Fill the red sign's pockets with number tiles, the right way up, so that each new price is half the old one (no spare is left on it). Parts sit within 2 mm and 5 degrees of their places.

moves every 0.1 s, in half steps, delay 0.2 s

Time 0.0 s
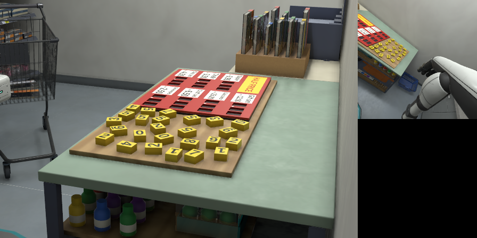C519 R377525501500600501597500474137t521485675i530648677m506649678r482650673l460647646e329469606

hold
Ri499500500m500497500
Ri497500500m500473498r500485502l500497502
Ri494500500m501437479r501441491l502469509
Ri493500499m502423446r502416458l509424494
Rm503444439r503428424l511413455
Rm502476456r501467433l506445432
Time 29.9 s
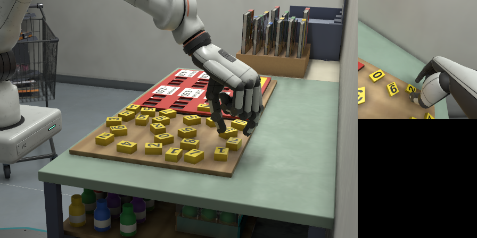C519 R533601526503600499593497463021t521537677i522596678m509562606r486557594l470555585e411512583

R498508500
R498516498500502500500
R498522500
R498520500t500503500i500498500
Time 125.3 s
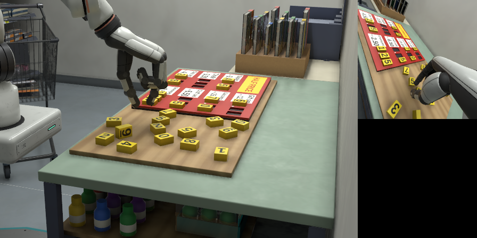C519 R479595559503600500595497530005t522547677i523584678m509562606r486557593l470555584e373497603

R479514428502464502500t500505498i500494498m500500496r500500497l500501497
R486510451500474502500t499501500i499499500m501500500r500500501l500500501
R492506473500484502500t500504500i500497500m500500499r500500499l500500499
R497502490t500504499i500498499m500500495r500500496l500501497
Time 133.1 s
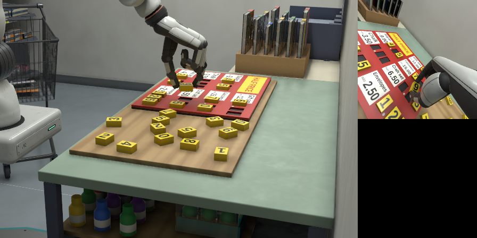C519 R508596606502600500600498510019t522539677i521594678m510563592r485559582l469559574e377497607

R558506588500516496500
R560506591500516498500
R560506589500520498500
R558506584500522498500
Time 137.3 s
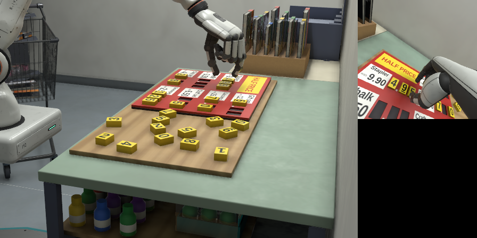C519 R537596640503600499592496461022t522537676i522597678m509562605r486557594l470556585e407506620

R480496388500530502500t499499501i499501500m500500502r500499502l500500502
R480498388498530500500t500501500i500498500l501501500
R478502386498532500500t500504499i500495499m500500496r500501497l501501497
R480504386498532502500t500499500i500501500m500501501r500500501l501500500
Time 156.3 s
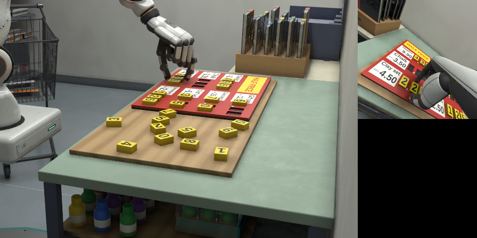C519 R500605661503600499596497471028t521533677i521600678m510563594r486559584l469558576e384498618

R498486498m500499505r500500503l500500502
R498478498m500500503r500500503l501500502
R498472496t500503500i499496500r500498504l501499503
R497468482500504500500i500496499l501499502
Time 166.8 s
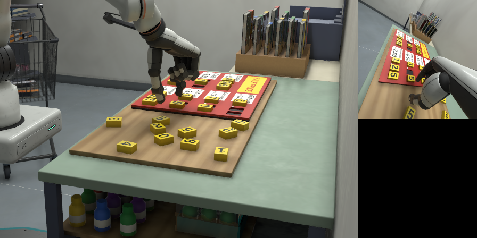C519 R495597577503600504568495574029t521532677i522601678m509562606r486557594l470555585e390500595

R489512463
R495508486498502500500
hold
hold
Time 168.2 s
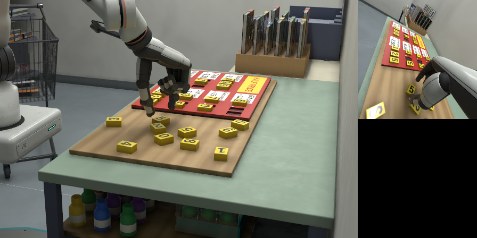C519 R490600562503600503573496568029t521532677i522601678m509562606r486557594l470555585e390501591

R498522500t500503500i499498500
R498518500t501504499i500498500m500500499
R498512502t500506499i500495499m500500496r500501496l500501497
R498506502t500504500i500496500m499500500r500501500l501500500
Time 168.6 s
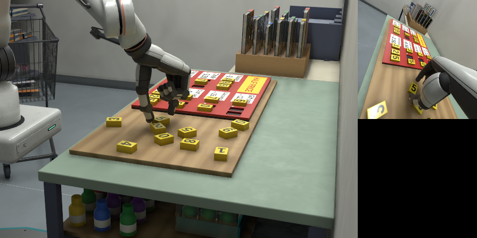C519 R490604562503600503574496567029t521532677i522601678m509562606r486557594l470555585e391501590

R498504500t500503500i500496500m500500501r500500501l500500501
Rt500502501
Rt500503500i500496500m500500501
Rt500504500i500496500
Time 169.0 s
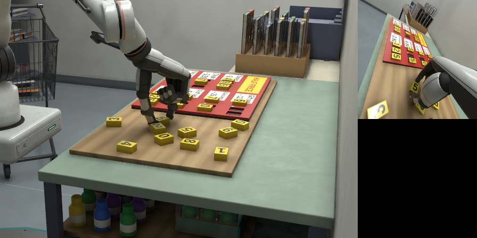C519 R490607562503600503574496567021t521538676i522597678m509562604r486558593l470556584e391501590

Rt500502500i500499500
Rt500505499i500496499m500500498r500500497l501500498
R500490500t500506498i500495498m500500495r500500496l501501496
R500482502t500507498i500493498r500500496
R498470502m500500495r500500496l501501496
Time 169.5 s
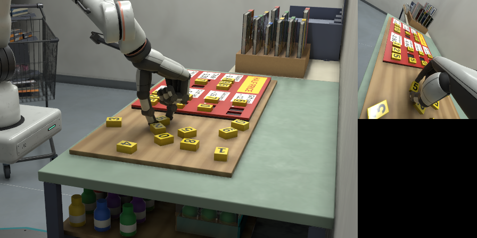C519 R490607562503600503574496567018t522540677i522596678m509562604r486557593l470556584e391501590

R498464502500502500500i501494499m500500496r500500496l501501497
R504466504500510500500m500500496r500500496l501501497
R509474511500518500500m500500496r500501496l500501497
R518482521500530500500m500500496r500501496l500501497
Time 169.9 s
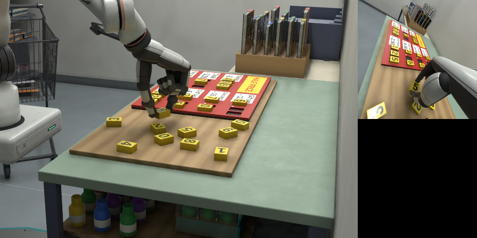C519 R490601562503600502575496566017t521540676i522595678m509562598r486557588l470557579e389501591

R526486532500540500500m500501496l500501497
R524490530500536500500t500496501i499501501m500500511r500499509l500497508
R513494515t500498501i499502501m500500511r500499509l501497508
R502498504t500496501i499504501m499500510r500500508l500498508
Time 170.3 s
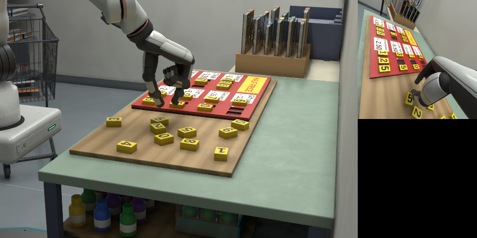C519 R495597567502600502589497546009t522546675i523589677m509562593r486558584l470558575e385499596

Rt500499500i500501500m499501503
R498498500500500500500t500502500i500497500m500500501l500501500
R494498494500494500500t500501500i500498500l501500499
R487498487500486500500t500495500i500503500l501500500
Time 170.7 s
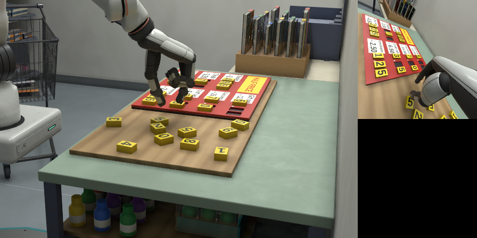C519 R496597568503600502590497543014t521543676i522593678m509562605r486557593l469555584e383498598

R478504476500476498500t500489500i500509500m500500501
R470512468500468498500t500489500i499510500r500500501l500500501
R472516470500470500500
R482514479500478502500
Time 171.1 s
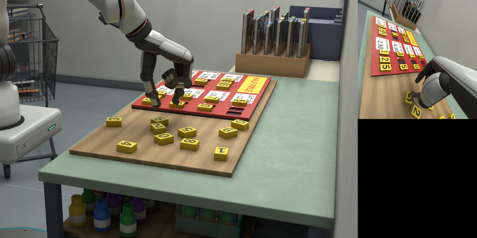C519 R493598565503600502584496554022t521537676i522597678m509562605r486557593l470556584e385499596

R491508489500488502500
hold
hold
hold
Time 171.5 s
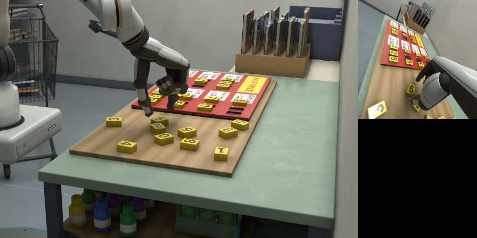C519 R490600561503600502576496565028t521532676i521601678m509562605r486557594l470556585e388500592

hold
R498508502
R498518504
R498522502502502500500
R498522500t500502500i500498500
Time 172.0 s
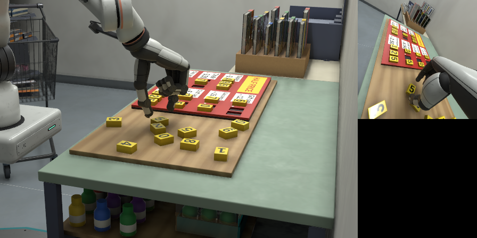C519 R490602561503600502576497565029t521532676i521601678m509562605r486557594l470556585e389500592

R498518500m500500499r499500499
R498514500t500504500i500496500m500500496r499500496l500500497
R498508500m499500500r499500500l501500500
Rt500503501i500496500r500500501l500500501
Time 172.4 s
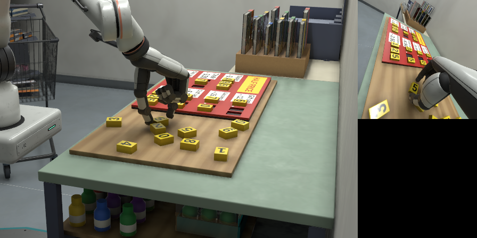C519 R490606561502600503576496564026t522534676i521600678m509562605r486557594l470556585e390501590

Rt500502501i500496500
Rt500503500i500496500
Rt500505500i500495500
Rt500501500i500499500
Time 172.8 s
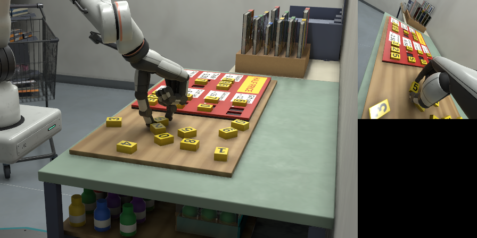C519 R489607561503600503576496564021t522537677i522596678m508561605r486557594l469556585e391501590

Rt500504499i500496499m500501499r500500499l501500498
R500492502t500506498i500494498m501500495r500500496l501501496
R500482502
R498470500t500506499i500494499m500500495r500500496l501501496
R498464500m500500495r500500496l501501497
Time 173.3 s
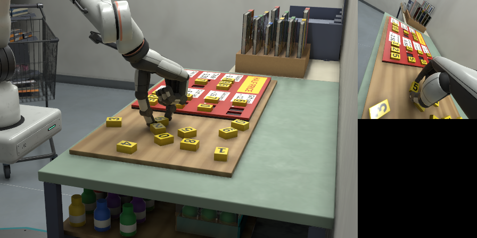C519 R489607561503600503576496564019t522539677i522595678m509562604r486557593l470556584e390501590

R504468506500508500500r500501496l501501497
R509474513500516500500m500500496r500501496l500501497
R518480523500528500500m500500496r500501496l500501497
R528484530500540500500
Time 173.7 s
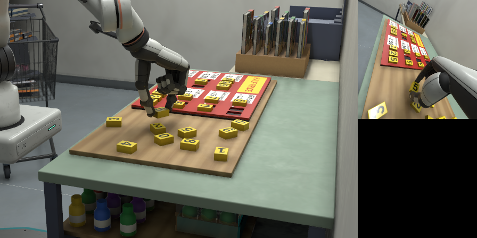C519 R490600562503600503578496563018t521539677i521594678m509562597r486558587l470557579e388500592

R531490536500544500500m500501497r500501497l500501497
R533490539498544498500
R535494541498540498500
R535496541498538498500r499502499
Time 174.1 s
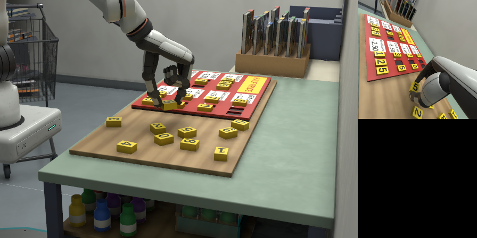C519 R496597568502600502591497540018t521539677i521594678m509562592r486558583l469559575e383498598

R535498539498534498500
R535498539498530498500
R535500541500528498500
R537502541500526498500
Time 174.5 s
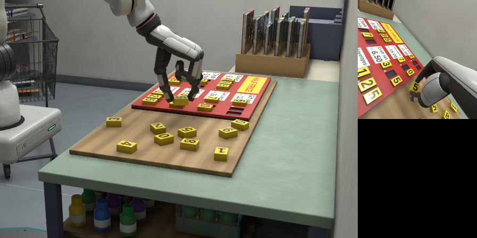C519 R504597576502600501599498513019t521539677i521594678m509563591r486560581l469559574e380497602

R535502539498524498500
R535502539498522498500
R535504539500522498500
R535506539500522498500
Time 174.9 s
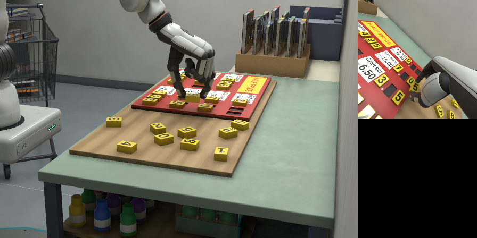C519 R512597584502600500600498493019t521539677i521594678m509563591r485560581l469559574e382498604

R532506534500520498500
R524504528500516498500
R515506517500512498500
R507506509500508498500
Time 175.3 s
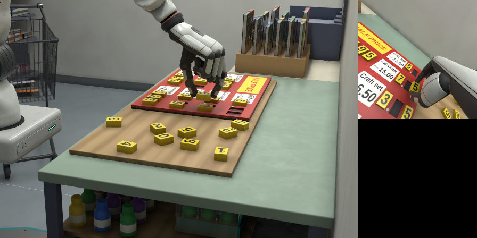C519 R520599592503600499597497477019t521539677i521594678m509563591r485560581l469559574e388499605

R504504504
hold
hold
hold
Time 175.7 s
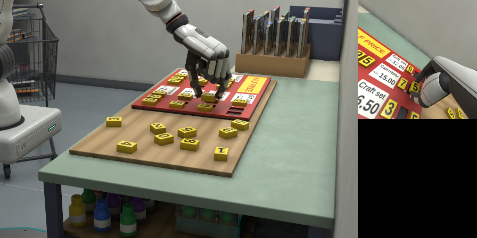C519 R522600595503600499596496471019t521539677i521594678m509563591r485560581l469559574e390499606

hold
R496498498
hold
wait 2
R498504500
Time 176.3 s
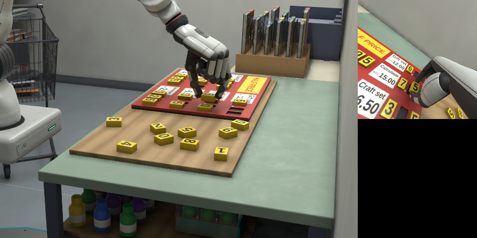C519 R522600595504600499596496471019t521539677i521594678m509563591r485560581l469559574e390499606

R496510500500498500500
R496512500
R498512500
R498512500
R498510500t500505499i501495499
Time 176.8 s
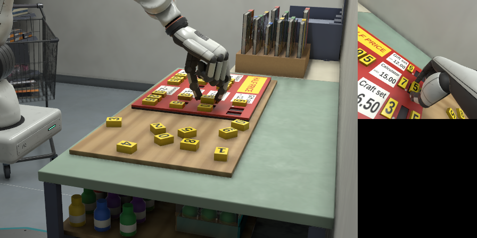C519 R522602595504600499596496472019t521539677i521594678m509563591r485560581l469559574e391499606

R498504498t500502500i500498500
Rt500499500i500501500
R498500500t500499500i500501500
Rt500498500i500502500
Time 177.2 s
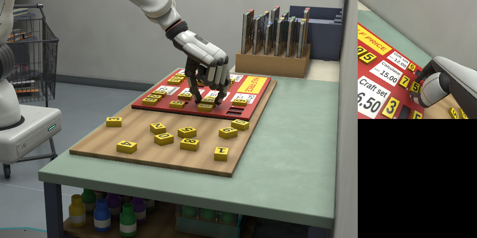C519 R522604595503600499596496472019t521539677i521594678m509563591r485560581l469559574e392500606

R498498500t500497500i500503500
Rt500495500i500505500m500500502r500499502l500499502
Rm500499508r500498506l501498505
Ri500502500m500500509r500499506l500499505
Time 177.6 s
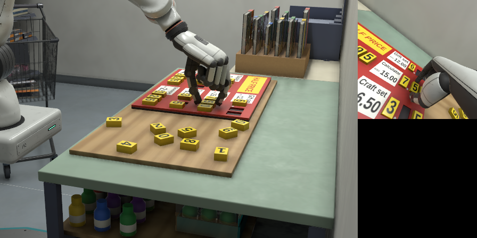C519 R522605595504600499596496472022t521537677i521596678m509563591r485560581l469559574e392500606

Ri500501500m499500509r500500505l501498507
R498492500t500499500m499500503r500501504l501498505
R498486500m500500503r500500503l501498504
R498478500m500500503r500500503
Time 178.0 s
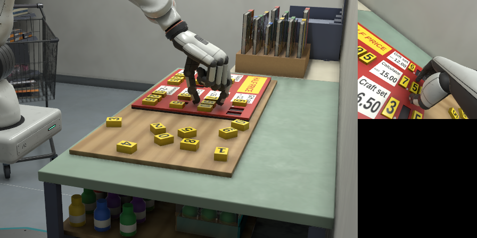C519 R522605595504600499596496472028t521533677i521601678m509562600r486559588l469557580e392500606

R496472496r500499502l500500502
R487466483500506500500m500500502r500499502
R474466466500514500500
R456474441500528500500m500500501r500499502l501500500
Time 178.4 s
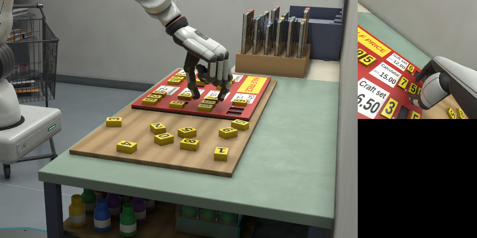C519 R522601595504600499596496472029t521532677i521602678m509562604r486559592l469555584e390499606

R440484417500540500500
R429494403500550502500
R425500398500556502500
R425506394498558502500
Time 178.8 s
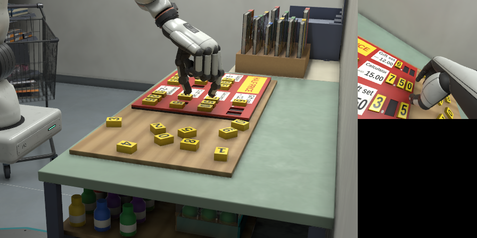C519 R514595583504600499588496454029t521532677i521602678m509562605r486557594l470555585e382497606

R427510396498556502500
R435514407498550502500
R445516424498542504500
R462516447496530504500
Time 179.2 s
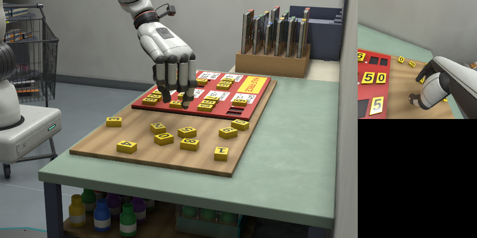C519 R498596561503600499562497422029t521532677i521602678m509562605r486557594l470555585e376497606

R478516468496518502500
R489510485498508502500
hold
hold
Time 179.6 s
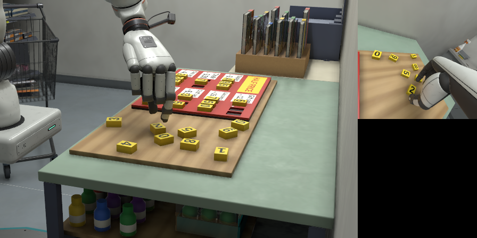C519 R489600549503600497542497409029t521532677i521602678m509562605r486557594l470555585e377497605

hold
hold
hold
R500500502
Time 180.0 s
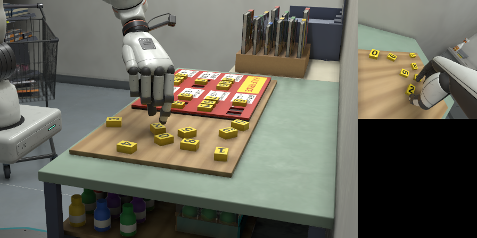C519 R489600548502600497541497409029t521532677i521602678m509562605r486557594l470555585e378497605

hold
hold
R498500500
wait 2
R498508500
R498516500500502500500
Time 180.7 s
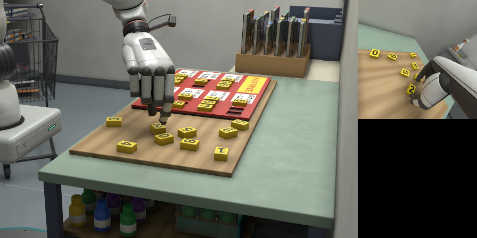C519 R489600548502600497541497409029t521532677i521602678m509562605r486557594l470555585e378497605

R498522500
R500522500t500503500i500496500
R500518500t500504499i500495499m500500499r500500499l500500499
R500512500t500502500i500497500m500500501r500499500l501500500
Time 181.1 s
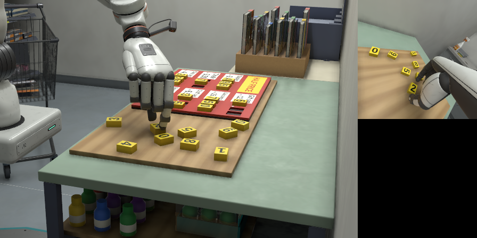C519 R489604548501600497541497409029t521532677i521602678m509562605r486557594l470555585e379497604

R498508500t500504500i500494500r500499500l501500500
R498504500i500496500r500500501l500500501
Rt500504500i500494500
Rt500504500i500496500
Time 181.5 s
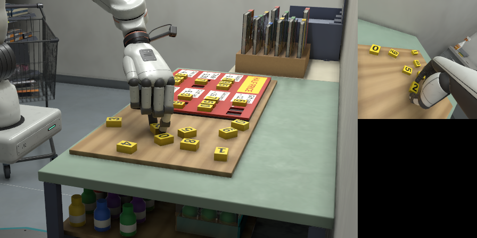C519 R489607548501600497541497409022t521536677i522596678m509561606r486556594l470555584e381497604

Rt500502499i500497499m500500499r500500499l500500499
R498500500t501505499i501494498m500500496r500500496l501501497
R498498500m500499495l501501496
R498492500t500507499i500494499m500500495r500500496l501501496
R498482500m500500495r500500496l501501496
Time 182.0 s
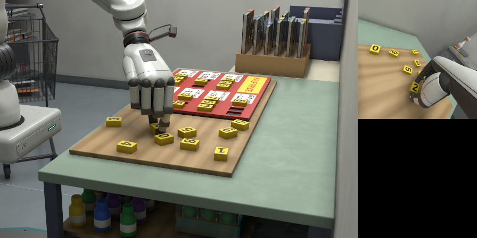C519 R489607548501600497541497409019t521537676i522593678m509562604r486557593l470556584e381497604

R498472500m500500495r500500496
R500464502500498500500m500500496r500501496l500501497
R503460516500492500500t501506499m500500496r500501496l500501497
R509462535500484500500
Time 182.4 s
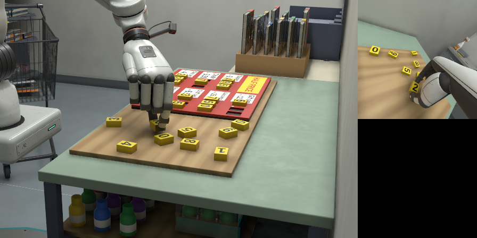C519 R489604548501600497541497409018t521538677i521593678m509561598r486557588l470557579e379497604

R515474565500470500500m500501497r500501497l500501497
R523484592500456500500
R528492608500448500500t500506499m500502498r499502498
R530496616502446500500
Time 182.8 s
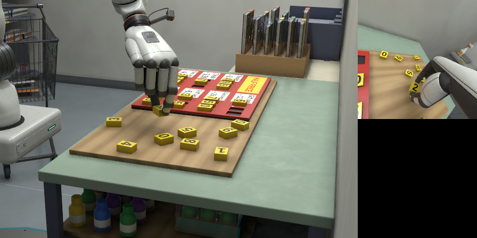C519 R491597556502600497552496415018t521538677i521593678m510562594r486558584l470558576e374496606

R529502618502446500500
R530506614502446498500
R527510602504450498500
R520514584504458500500
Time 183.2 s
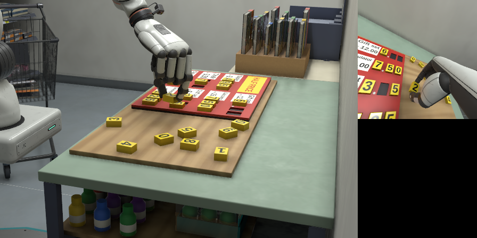C519 R498596580502600496581496441019t521538677i521593678m510564592r486559582l469559574e370496607

R514514557504472500500
R508514535504484498500
R503510514
R500504504
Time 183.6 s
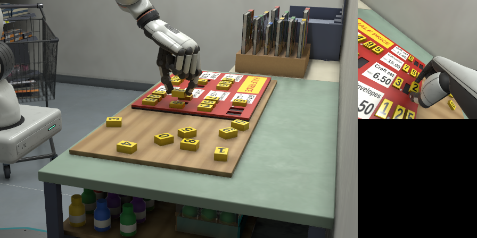C519 R502599598502600497595497468019t521538677i521593678m510564592r486559582l469559574e372496608

hold
hold
R498506500502498500500
R498512500
